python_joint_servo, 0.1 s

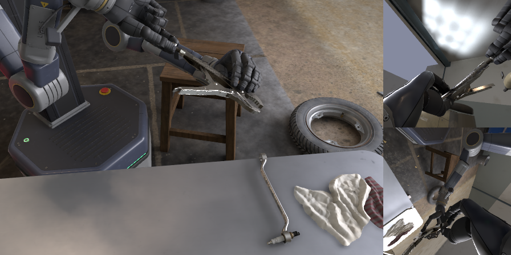R joints -8 45 -4 105 43 -108 -122, 511 -10 779, 82 34 -46, -55 68 -48, 6, tips 15 35 124, 24 56 125, 5 56 125, -10 42 56, -22 42 51. L joints -32 26 43 62 123 -53 -95, 633 36 709, 61 -79 2, -40 -32 -86, 9, tips 16 -35 123, 21 -58 125, 4 -60 125, -13 -60 122, -28 -58 109. Torso joints 280. Camera 896 -406 1103, -46 54 -71, 77 64 -1
right.servo_j([-0.131, 0.777, -0.070, 1.836, 0.748, -1.893, -2.132])
right.gripper.move(0.006)
right.move_thumb(0.015, 0.035, 0.124)
right.move_index(0.024, 0.056, 0.125)
right.move_middle(0.005, 0.056, 0.125)
right.move_ring(-0.010, 0.042, 0.056)
right.move_little(-0.022, 0.042, 0.051)
left.servo_j([-0.552, 0.451, 0.743, 1.084, 2.154, -0.929, -1.658])
left.gripper.move(0.009)
left.move_thumb(0.016, -0.035, 0.123)
left.move_index(0.021, -0.058, 0.125)
left.move_middle(0.004, -0.060, 0.125)
left.move_ring(-0.013, -0.060, 0.122)
left.move_little(-0.028, -0.058, 0.109)
torso.move(0.280)

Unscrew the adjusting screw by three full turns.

right.servo_j([-0.062, 0.908, -0.304, 1.784, 0.697, -2.013, -2.296])
right.gripper.move(0.000)
right.move_thumb(0.016, 0.047, 0.120)
right.move_index(0.022, 0.049, 0.122)
right.move_middle(0.005, 0.051, 0.122)
right.move_ring(-0.010, 0.042, 0.057)
left.servo_j([-0.555, 0.450, 0.742, 1.091, 2.155, -0.923, -1.653])
left.gripper.move(0.000)
left.move_thumb(0.020, -0.057, 0.115)
left.move_index(0.020, -0.049, 0.122)
left.move_middle(0.004, -0.057, 0.124)
left.move_ring(-0.012, -0.058, 0.121)
left.move_little(-0.027, -0.057, 0.109)
